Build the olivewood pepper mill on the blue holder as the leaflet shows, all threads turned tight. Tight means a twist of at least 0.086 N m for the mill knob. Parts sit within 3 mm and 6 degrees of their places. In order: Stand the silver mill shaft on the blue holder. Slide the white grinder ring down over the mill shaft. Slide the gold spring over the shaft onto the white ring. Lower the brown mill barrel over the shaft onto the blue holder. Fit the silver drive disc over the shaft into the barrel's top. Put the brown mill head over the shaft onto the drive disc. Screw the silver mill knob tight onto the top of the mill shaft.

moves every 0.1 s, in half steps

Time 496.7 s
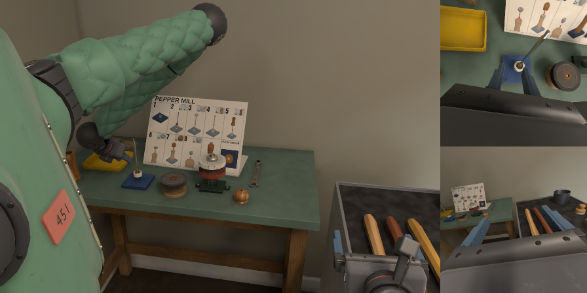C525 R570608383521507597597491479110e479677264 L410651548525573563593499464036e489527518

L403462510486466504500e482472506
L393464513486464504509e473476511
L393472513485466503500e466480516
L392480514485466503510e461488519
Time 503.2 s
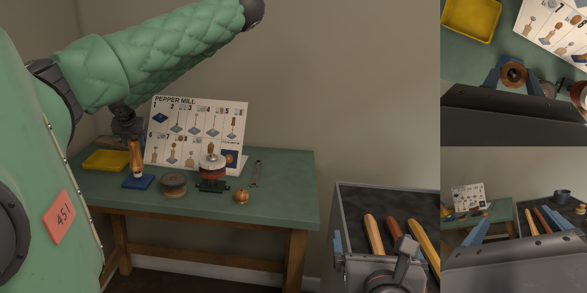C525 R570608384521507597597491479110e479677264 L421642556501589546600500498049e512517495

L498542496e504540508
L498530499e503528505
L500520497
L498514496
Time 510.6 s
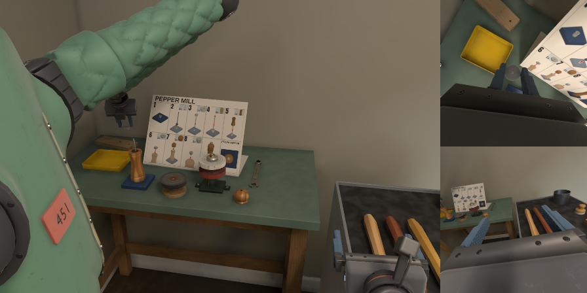C525 R570608383521507597597491479110e479677264 L408631582496587550600500508032e498509505

L545462402500518500500e554474438
L543476405498516499500e553486443
L541490410498514499500e550494446
L532502430500510500500e539502460
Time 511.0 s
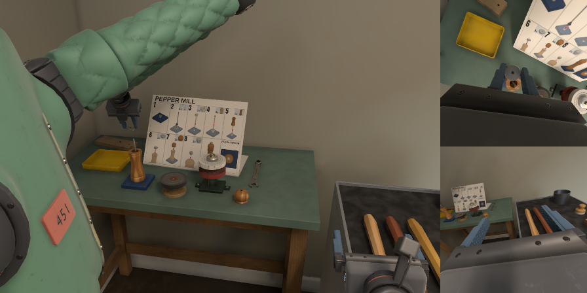C525 R570608383521507597597492479110e479678264 L418625562502586550600500496032e509505493

L520504451500506500500
L508502475
hold
hold
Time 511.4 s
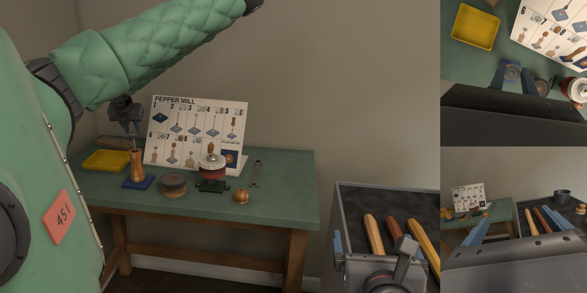C525 R570608384521507597597491479110e479677265 L421626556504586550600500493032e512506490

hold
L501496496500506500500
L502498494500510500500
L499502494500508500500
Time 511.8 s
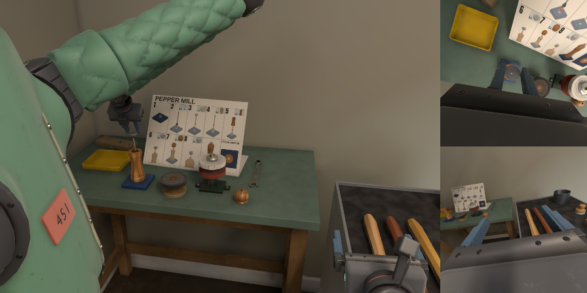C525 R570608383521507597597491479110e479677264 L421626555505587550599500489032e512506490

L498508496500506500500
L497516497
L498522499e501516506
L498526499
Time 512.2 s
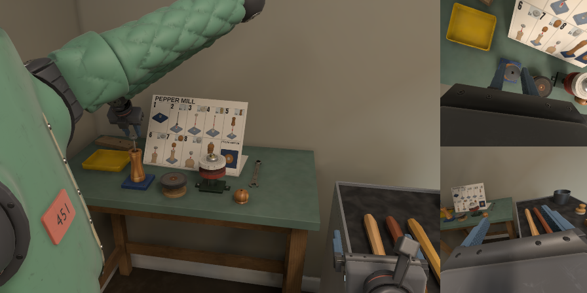C525 R570608384521507597597491479110e479677264 L421630555507587550599500487032e512510492

L498528496
L498532496
L498536496e504530508
L498532499e501524508
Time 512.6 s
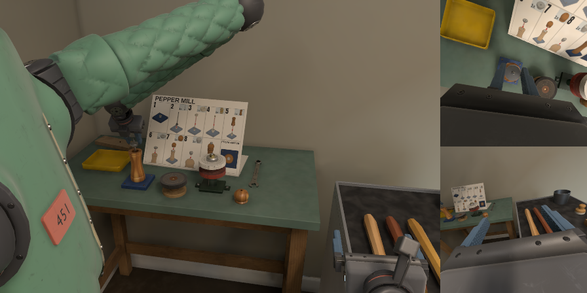C525 R570608384521507597597492479110e479678264 L421638555507587550599500487032e512516495

L497526497
L497520497
L500516497
L500508497
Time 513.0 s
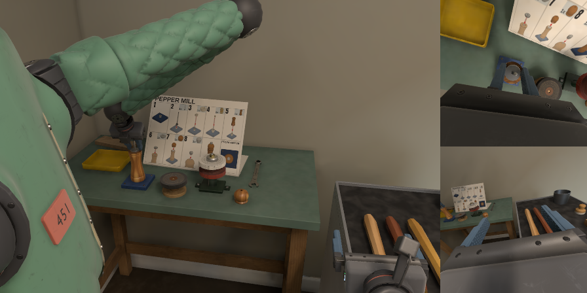C525 R570608384521507597597491479110e479677264 L421644555507587549599500487032e511520497

hold
hold
hold
L498498499500500500515
hold
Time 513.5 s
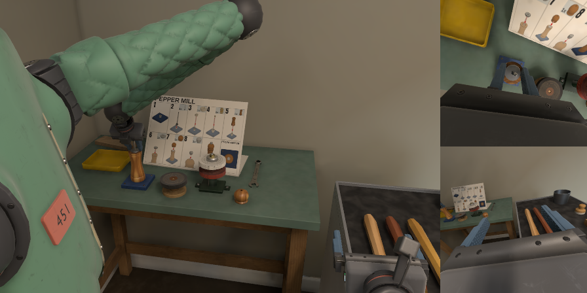C525 R570608384521507597597491479110e479677264 L421644555506587550599500487032e512521497

hold
hold
L498494496
L497480487
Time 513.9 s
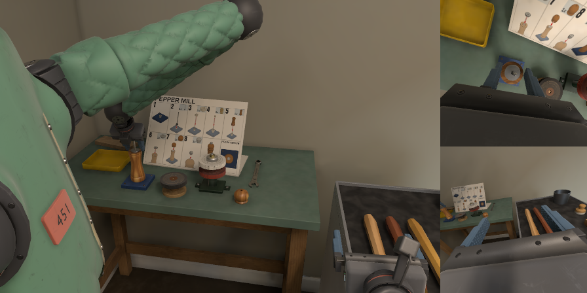C525 R570608384521507597597491479110e479677264 L421644555506587550599500487047e512521497

L497466479e506472484
L501452467
L510448456498500499503
L530462452498504499500e532468449
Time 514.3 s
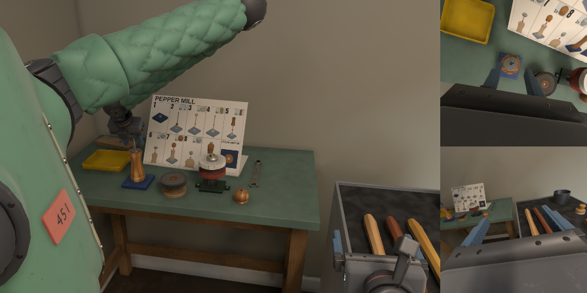C525 R570608383522507597597491479110e479677264 L422635549507587549599500487047e514513492

L552484450500506500506e541480438
L573506449499508502500e551492426
L586520450497510500504e561500418
L589524449497510500500e558504415
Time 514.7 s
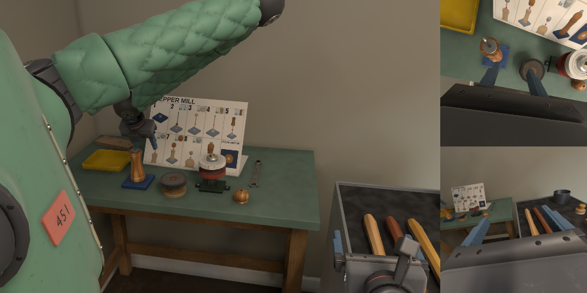C525 R570608383521507597597492479110e479678265 L437636539509587548598500481057e524511478

L592524446497510500503e554502410
L590524448498508499500e550498409
L593524450498510499505e548502405
L595526454497512500500e541502407
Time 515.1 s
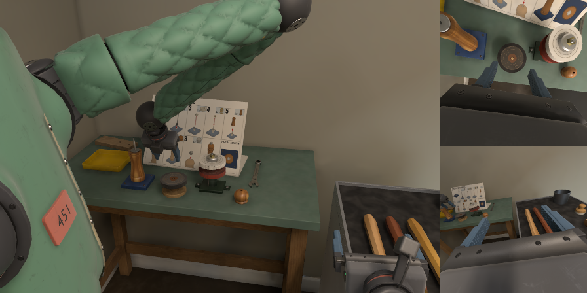C525 R570608384521507597597492479110e479677265 L458642528512588546597500474065e534512459

L597528459497512500503e542520400
L598530467497516500500e551548386
L601532472496524502503e547558388
L602532478496530502500e530540413
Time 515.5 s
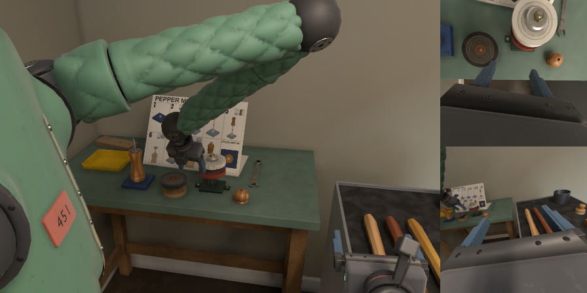C525 R570608383521507597597492479110e479678265 L480649521517589542592500462071e544520437

L598532483493534502503e517524442
L594532490493536502500e511516462
L592534496495538503503e508514475
L585532501495536503500e507518482
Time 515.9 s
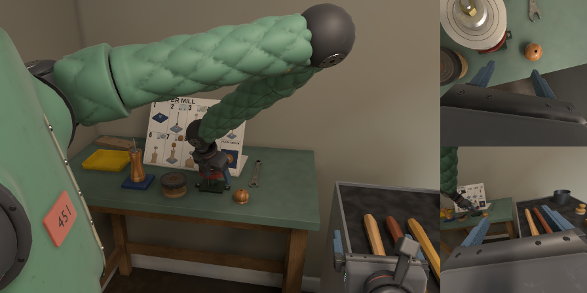C525 R570608383521507597597491479110e479678265 L499656518524591534581500442077e547524428

L577528502495532503500e506520487
L556520502497524503500e504516493
L537512502499516502500
L517504501
